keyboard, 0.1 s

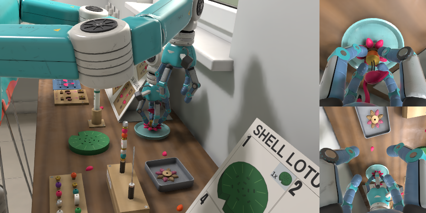R 64 297 783, 0 100 0, -79 0 62, 59, tips 0 -36 123, 37 0 123, 0 37 123, -37 0 123. L 20 461 968, 0 100 0, -98 0 -21, 27, tips 0 20 123, 20 0 123, 0 -20 123, -20 0 123. Base. Camera 507, 3 39 92, 100 -9 0

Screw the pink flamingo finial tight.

R> x1 L> s1 q12 z2
